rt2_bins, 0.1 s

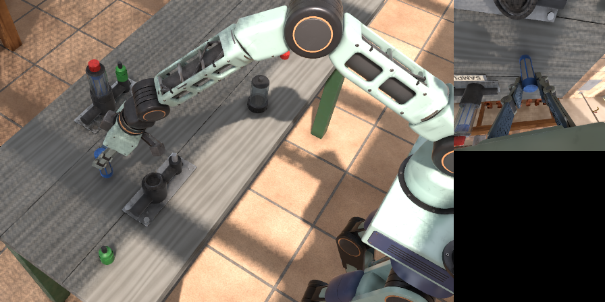R 705 286 907, 47 19 -86, -38 92 -1, 30. Base. Camera 124 688 1882, 29 -49 -82, -83 -55 4

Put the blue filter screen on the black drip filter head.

0 118 125 140 128 128 130 203 128 128 128
